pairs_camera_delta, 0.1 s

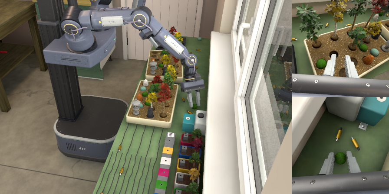R 248 37 1442, 15 98 14, -95 19 -26, 29. L 73 -326 1768, 61 79 -1, -59 45 -67, 20. Base. Camera 917, 1 -80 -60

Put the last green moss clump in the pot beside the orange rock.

R: position x=+0 y=-1 z=-1 grip=-3 | L: position x=+1 y=-1 z=+1
